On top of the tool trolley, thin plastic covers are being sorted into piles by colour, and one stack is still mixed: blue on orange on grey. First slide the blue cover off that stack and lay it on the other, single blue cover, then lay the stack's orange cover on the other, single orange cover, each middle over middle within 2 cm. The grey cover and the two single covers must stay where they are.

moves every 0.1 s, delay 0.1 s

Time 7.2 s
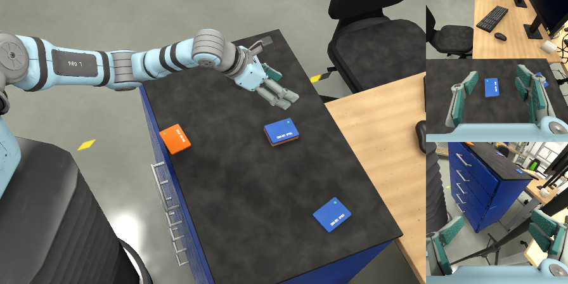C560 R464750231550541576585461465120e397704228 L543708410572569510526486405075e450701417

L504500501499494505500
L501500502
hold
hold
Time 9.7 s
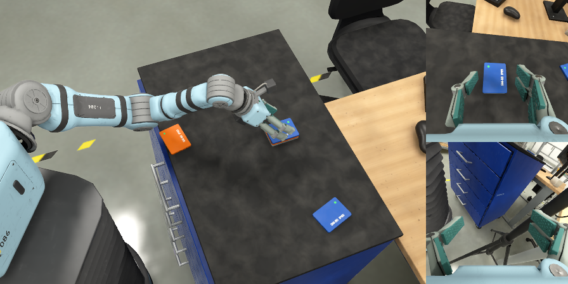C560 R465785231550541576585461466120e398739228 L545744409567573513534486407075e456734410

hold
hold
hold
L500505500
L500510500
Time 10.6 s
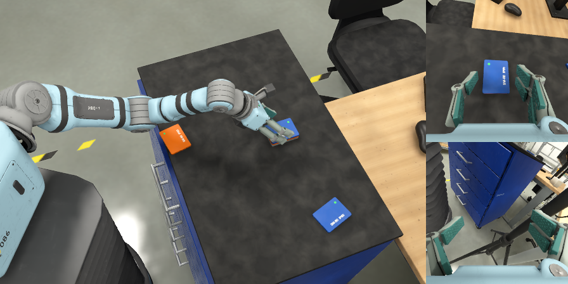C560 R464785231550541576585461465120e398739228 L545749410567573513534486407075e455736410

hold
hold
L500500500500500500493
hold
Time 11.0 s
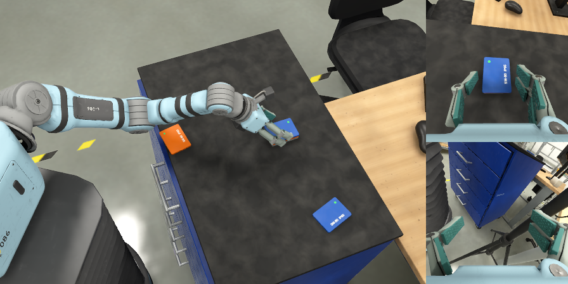C560 R464785231550541576585461465120e398739228 L545751410567573513534486407075e454737410

L500501500
hold
L500500500500500500489
hold
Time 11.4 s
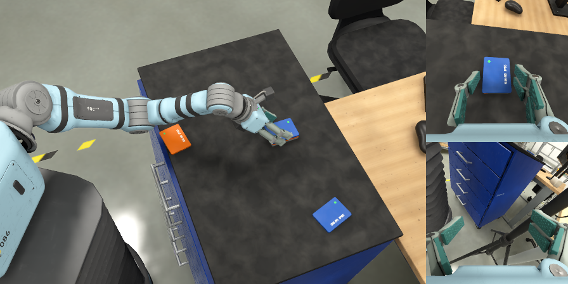C560 R464785231550541576585461465120e398739228 L545751410567573513534486407068e454737410

hold
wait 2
L500499500
L500498500
hold
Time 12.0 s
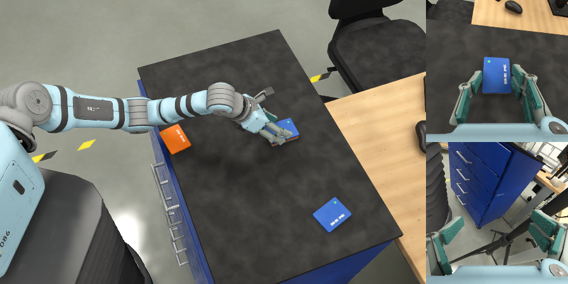C560 R464785231550541576585461465120e398739228 L545751410567573513534486407059e454737410

hold
hold
L502500495500501500500
L505500488500502500500
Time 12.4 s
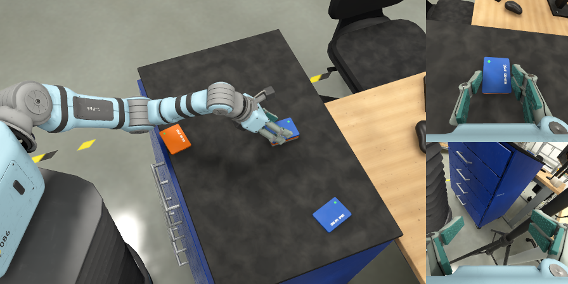C560 R464785231550541576585461465120e398739228 L545751410567573513534486407059e454737410

L509499479500503500500
L513499471500505500500
L517497463500506500500
L520495457500507500500
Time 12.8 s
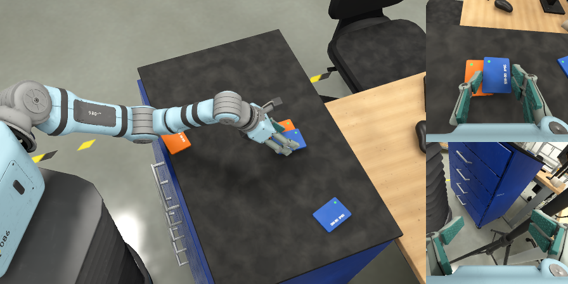C560 R464785231550541576585460465120e397739228 L549751401567574510529487405059e457736402

L521494455500507500500
L521494453499508499500
L522495452499508499500
L521497453500508499500
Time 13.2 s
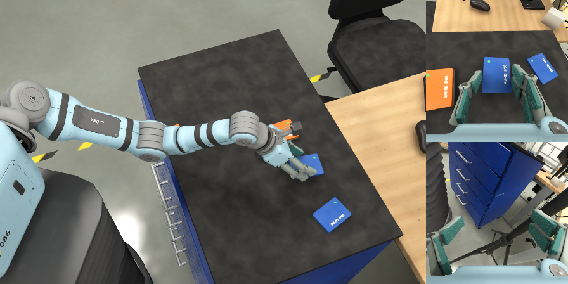C560 R464785231550541576585461465120e397739228 L559749379567574502518486403059e465731387

L521498453500508499500
L520499454499508499500
L518500460499507499500
L515501468499505499500
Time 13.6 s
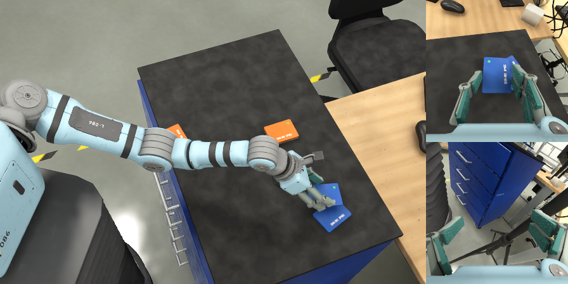C560 R464785231550541576585461465120e397739228 L567748362567574496508487401059e471719374

L509505480499503499500
L504509491499502499500
L501510497
L501507500
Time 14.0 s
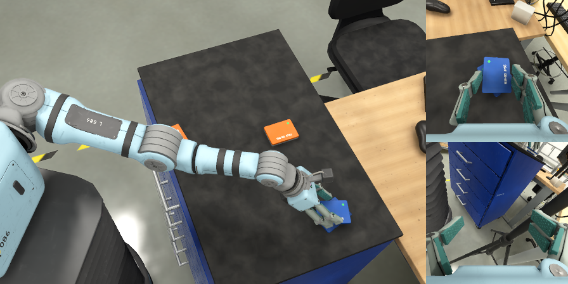C560 R464785231550541576585461465120e398739228 L571751352567574492503486401059e474708369

L500504501500500500500
hold
L500500500
hold
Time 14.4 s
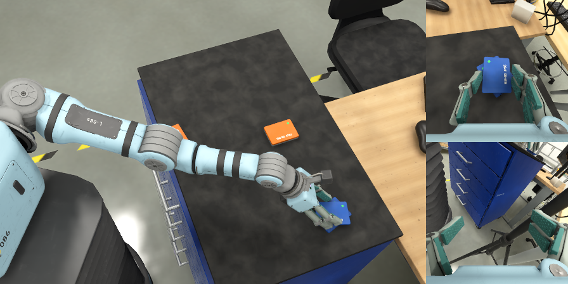C560 R464785231550541576585461465120e398739228 L572753352567573492502486401059e474708369

hold
L499500500500500500516
hold
L500500500
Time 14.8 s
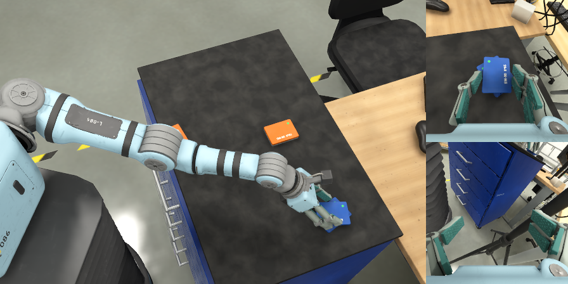C560 R464785231550541576585461465120e398739228 L571753352567574492502486401067e474708369

hold
hold
hold
R500498500 L500498501
R500492500e500493500 L500492500e500492500
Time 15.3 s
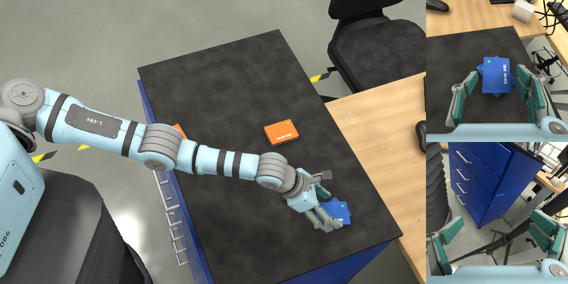C560 R464785231550541576585461465120e398739228 L572753352567573492502486401075e474708369

R499485500e500484500 L500484500e500483500
R499477500e499479500 L499477500e500479500
R499473501e496478499 L499474501e500480501
R500475501e497479499 L499475500e500480500
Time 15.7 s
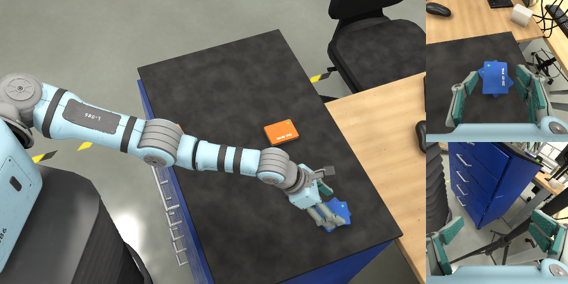C560 R464778231550541576585460465120e397733228 L572746352567574492502486401075e474702369

R500479500e500479500 L499479500e500479500
R500480500e501479500 L500481500e500479500
R500479501e500480500 L500480500e500479500
R500479501e500480500 L500479500e500479500
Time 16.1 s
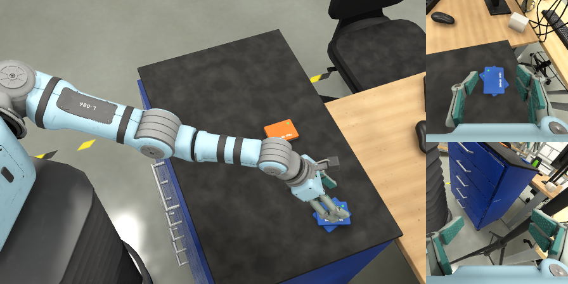C560 R464768231550541576585461465120e396724228 L572736352567574492502486401075e474693369

R499480500e501479500 L500480500e500479500
R499486500e505479502 L499486501e500479500
Re506487502 L499493500e500486500
L500499500
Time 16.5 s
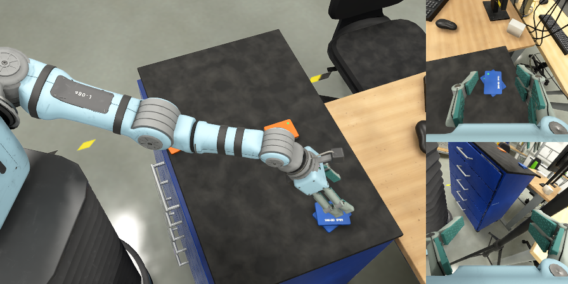C560 R464760231550541576585460465120e397715228 L572728352567574492502486401075e474684369

hold
hold
hold
L498499506500499501500
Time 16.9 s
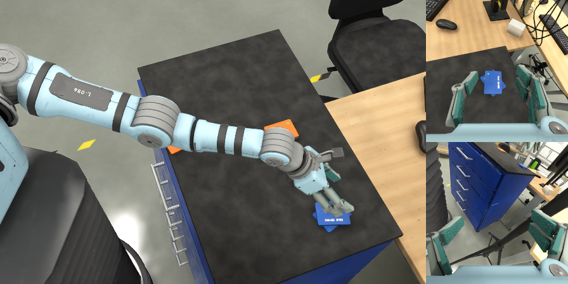C560 R464760231550541576585461465120e398714229 L572728352567574492502486401075e474683369

R500499500 L495501513500499502500
L491504523500498504500
L488507534500496505500
L485509541500495506500
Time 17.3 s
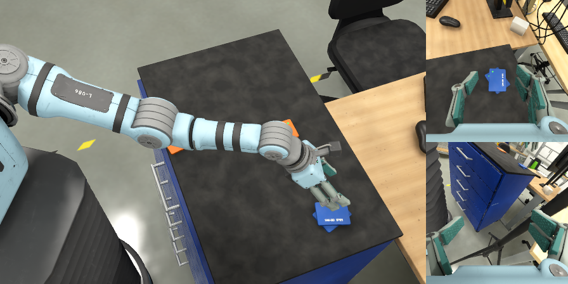C560 R464760231550541576585461465120e398714228 L570729355566575492504486401075e473688372

L483510547500495506500
L482511548500495506500
L482512548500495507500
L483512547500495507500
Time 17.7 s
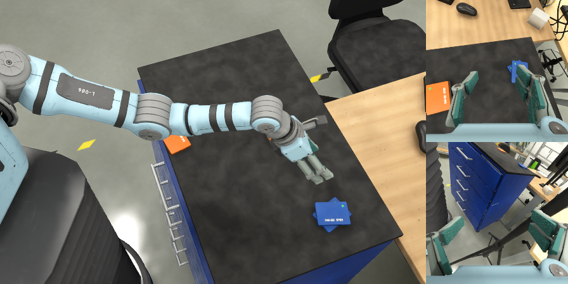C560 R464760231550541576585461465120e398714229 L563733376559581497513487402075e470698383

L482512547500494507500
L482513547500494508500
L483514547501494508500
L485515541501493509500
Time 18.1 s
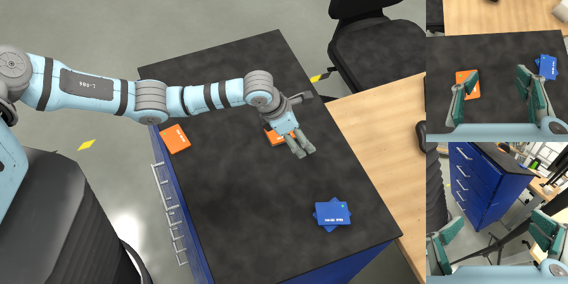C560 R464760231550541576585461465120e398714228 L555738396551586500522488403075e467701395

L487515534500492509500
L492511521500494507500
L497507509501496505500
hold
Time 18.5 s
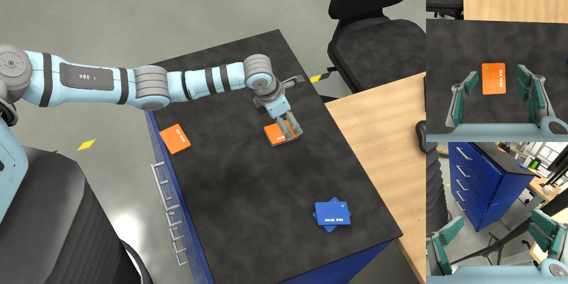C560 R464760231550541576585460465120e398714229 L550745411540592505532491406075e468697401

L500500500
hold
hold
L500504500
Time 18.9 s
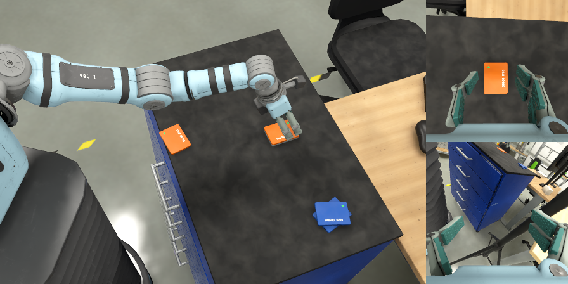C560 R464760231550541576585461465120e398714228 L550745411538592506534492406075e469695400

L500509500
L500514500
L500516500
L500513501
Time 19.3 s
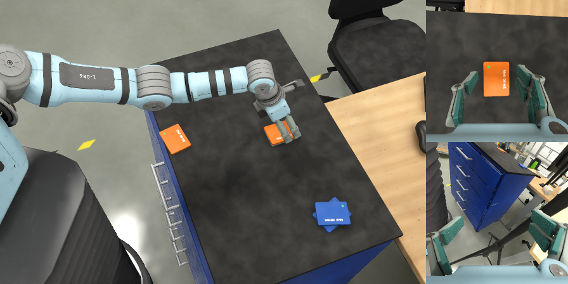C560 R464760231550541576585461465120e398714228 L550750411538592506534492406075e469696400

L500507501
hold
L500500500
L500500500500500500493
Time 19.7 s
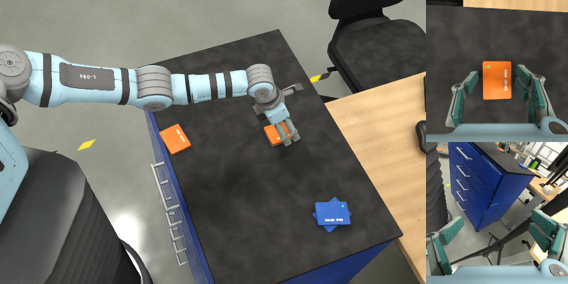C560 R464760231550541576585461465120e398714228 L550753411538592506534492406075e469695399

hold
L500500500
hold
L500500500500500500490
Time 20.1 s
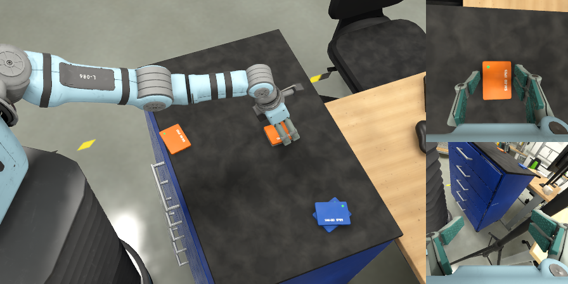C560 R464760231550541576585461465120e398714228 L550753411538592506534492406068e469695399

hold
hold
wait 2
L500499500
L500498500
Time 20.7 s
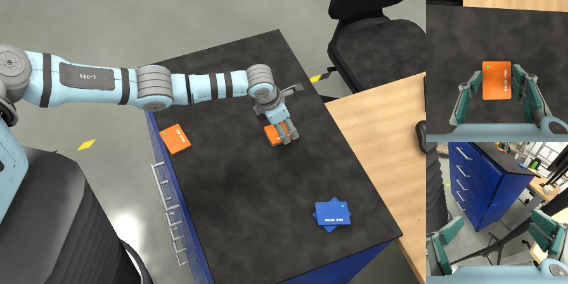C560 R464760231550541576585461465120e398714228 L550753411538592506534492406059e469695399

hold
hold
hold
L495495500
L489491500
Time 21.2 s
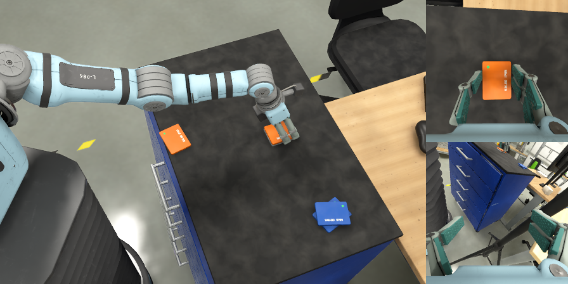C560 R464760231550541576585461465120e398714228 L550753411538592506534492406059e469695399

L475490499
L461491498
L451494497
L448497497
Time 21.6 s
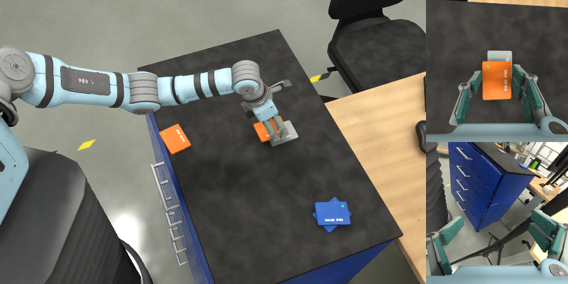C560 R465760231550541576585461465120e398714228 L540748411539592507534493406060e459708406

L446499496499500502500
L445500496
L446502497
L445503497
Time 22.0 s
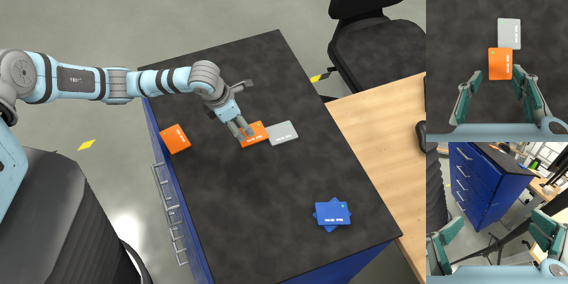C560 R464760231550541576585461465120e398714228 L517747409540592507534492406060e440717420

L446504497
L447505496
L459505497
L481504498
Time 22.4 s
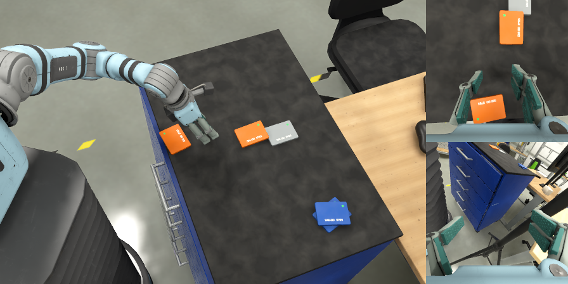C560 R464760231550541576585461465120e398714228 L494748408540592507534492406058e423711436

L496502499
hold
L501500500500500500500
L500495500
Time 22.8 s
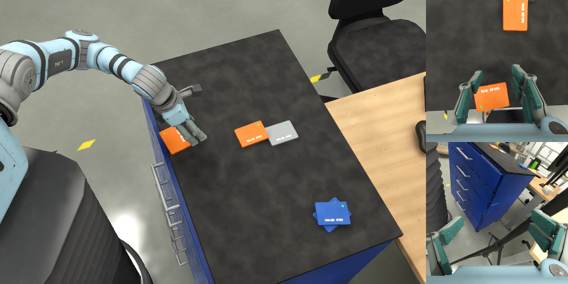C560 R464760231550541576585461465120e398714228 L489749407538592506534492406058e420709440

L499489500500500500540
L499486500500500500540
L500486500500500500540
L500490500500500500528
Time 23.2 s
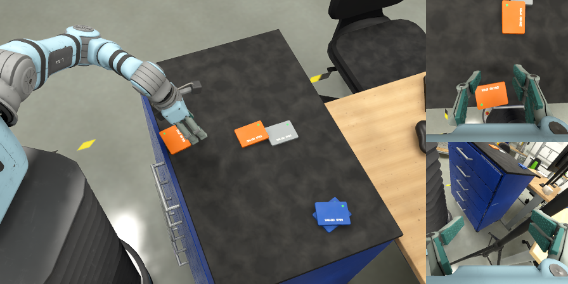C560 R464760231550541576585460465120e398714228 L489746407539592506534492406064e422706441

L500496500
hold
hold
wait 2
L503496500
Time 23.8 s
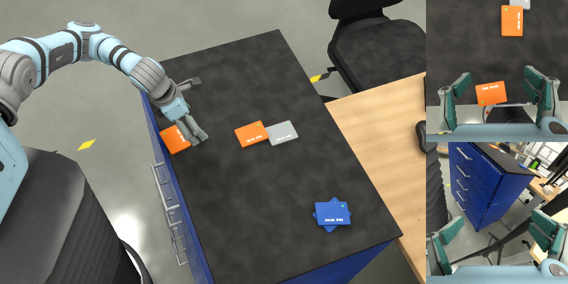C560 R464760231550541576585460465120e398714228 L489743407539592506534492406099e423704442

L509492501
L521491502500500501500
L533494503500500502500
L543497503
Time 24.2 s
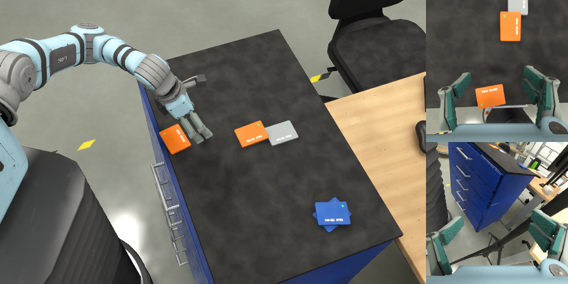C560 R464760231550541576585460465120e398714228 L493740408538592506534492406100e427706439

L548501503500499501475
L550504503501499501500
L548507502501500501500
L543509502501500500500
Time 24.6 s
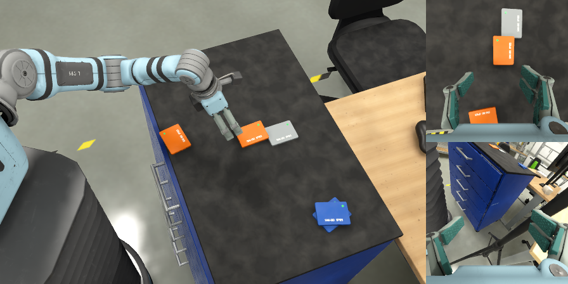C560 R465760231550541576585460465120e398714228 L513740409533594505535493407083e443714422

L537510502
L525510502
L512508501501500499500
L505504501501500499500
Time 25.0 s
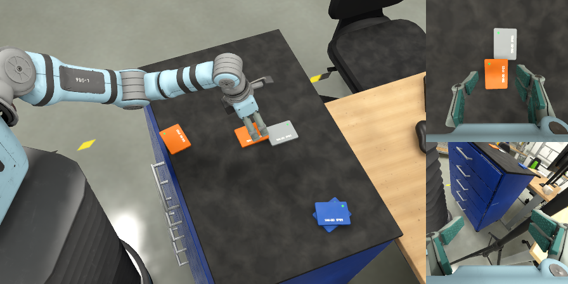C560 R464760231550541576585461465120e398714228 L528744410531595505535493406074e454711410

hold
hold
hold
L500505501
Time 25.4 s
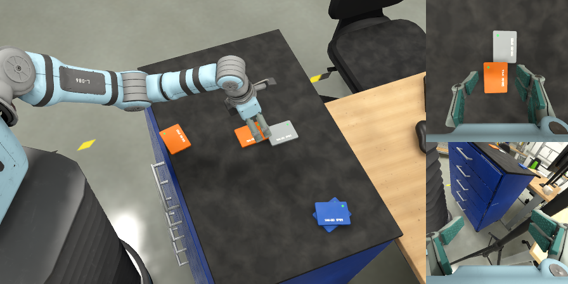C560 R464760231550541576585461465120e398714228 L530746410532595506535494406074e455711409

L500510501
L500515500500500502500
L500517500501500503500
L500513500
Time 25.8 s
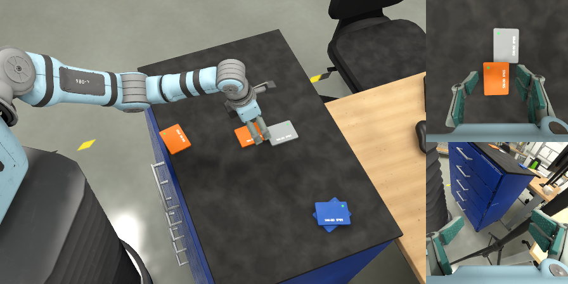C560 R464760231550541576585460465120e398714228 L530749410532595506535494406074e455712408

L500508500500500501500
hold
hold
L500500500
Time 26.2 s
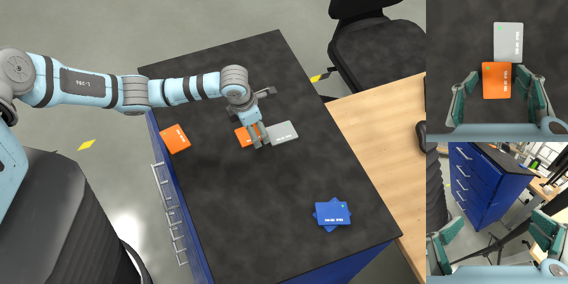C560 R464760231550541576585461465120e398714228 L531754410529596506535496406075e455712407

L500500500500500500494
L500500500
hold
hold
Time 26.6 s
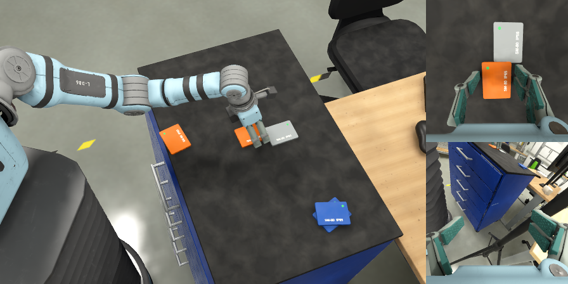C560 R464760231550541576585461465120e398714228 L531754410529596506535496406068e455712407

L500500500500500500489
hold
hold
hold
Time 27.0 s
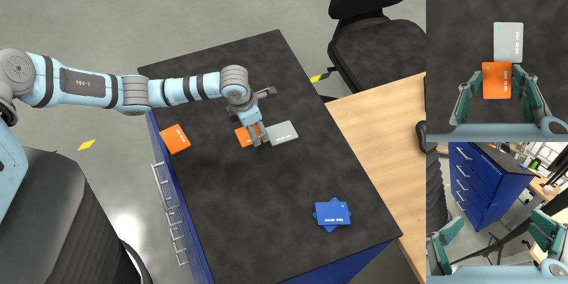C560 R464760231550541576585461465120e398714228 L531754410529596506535496406059e455712407

hold
L499499500
L499498500
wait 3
L497496500
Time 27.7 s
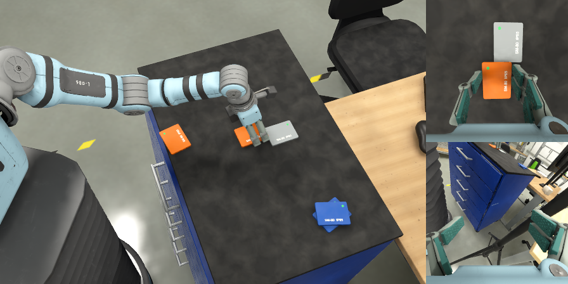C560 R464760231550541576585461465120e398714228 L530754410529596506535496406059e455712407

L492492500
L480489499500501501500
L468489498
L458492498499501502500
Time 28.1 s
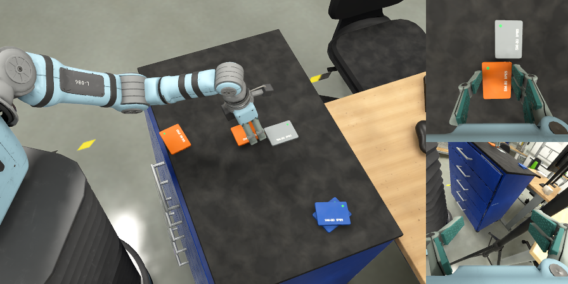C560 R465760231550541576585461465120e398714228 L526751410529596506534496406059e452713410

L453495497498502504500
L452498497
L451500497499502504500
L450502497499502505500
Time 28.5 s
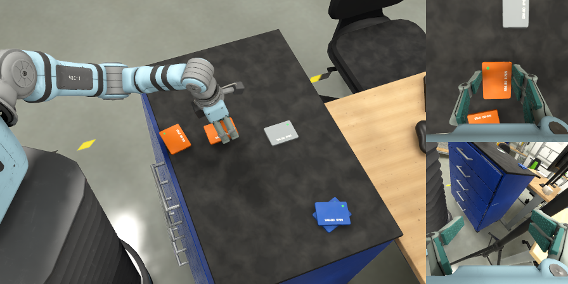C560 R464760231550541576585461465120e398714228 L507748409528596505533496406059e438716422

L452504497498501505500
L456506497498501504500
L464508498498501504500
L475508499
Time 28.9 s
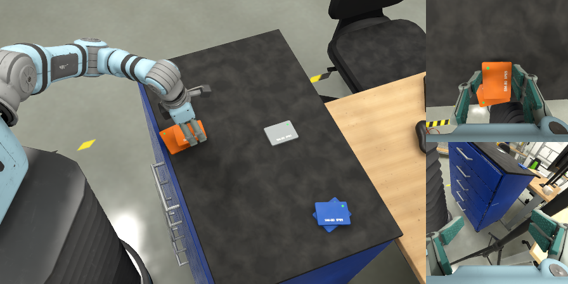C560 R464760231550541576585461465120e398714228 L487749407525597504531496405059e424710437

L484508499499501503500
L492507499
L496506500
hold
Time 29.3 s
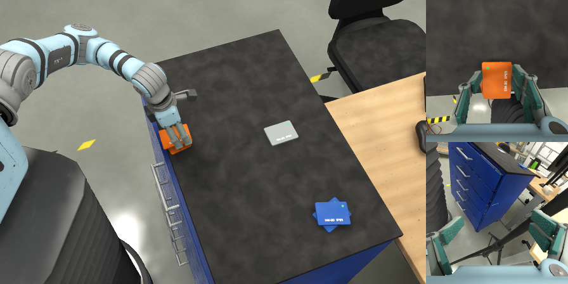C560 R464760231550541576585460465120e398714228 L479753407522598502530496405059e419706442

hold
hold
L500500500500500500516
hold
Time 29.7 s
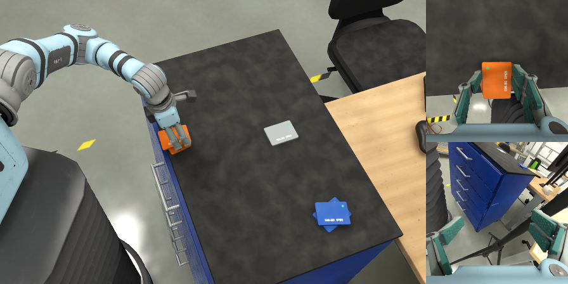C560 R464760231550541576585460465120e398714228 L479753407521598502530496405059e419706442

hold
hold
L499497500
L499492500
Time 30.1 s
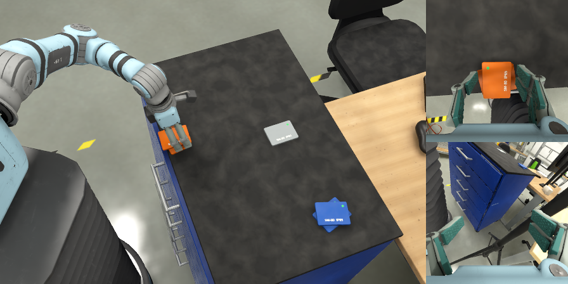C560 R464760231550541576585461465120e398714228 L479753407521598502530496405075e419706442

L500482500
L501471500
L500464500
L500462500
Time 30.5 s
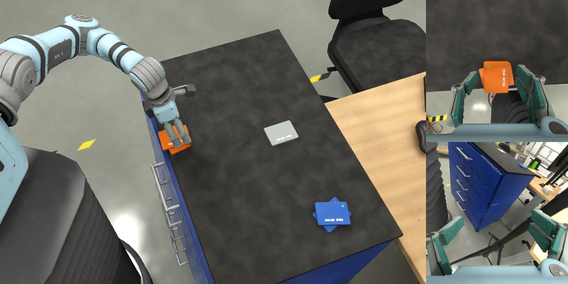C560 R464760231550541576585460465120e398714228 L478748407522598502530496405075e422699445

L500467500
L500478500
L500489501
L501495501
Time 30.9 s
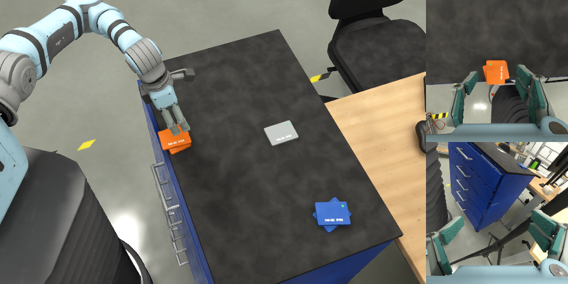C560 R464760231550541576585461465120e398714229 L478732407521598502530496405075e427686450

L500499500
hold
hold
hold
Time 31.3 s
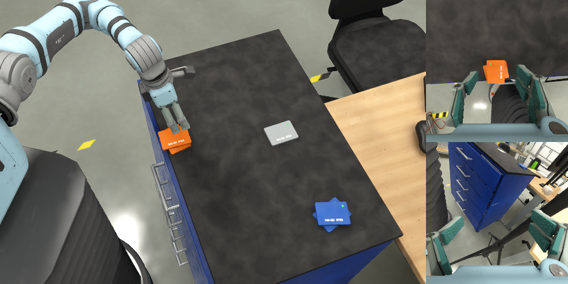C560 R464760231550541576585461465120e398714228 L478731407521598502530496405075e427684450

hold
hold
hold
hold
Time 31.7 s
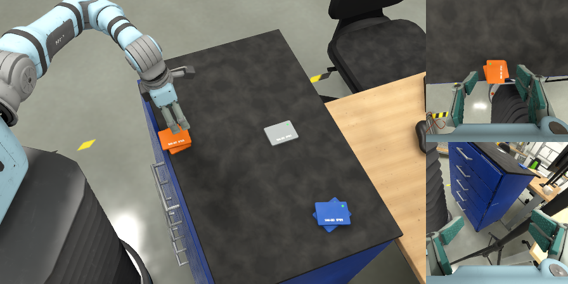C560 R464760231550541576585461465120e398714228 L478731407521598502530496405075e427684450

hold
hold
hold
hold
